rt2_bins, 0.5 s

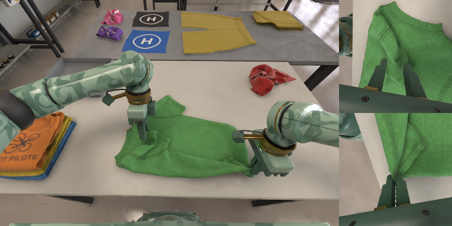R 281 -253 60, -20 0 -98, 98 0 -20, 4. L 394 85 84, -35 -1 -94, 94 -3 -35, 31. Base. Head 0 54. Camera 159 0 515, 59 0 -81, 0 -100 0

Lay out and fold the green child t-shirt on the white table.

0 128 128 128 128 128 128 241 98 149 129 127 88 111 158 128 128 128 128 128
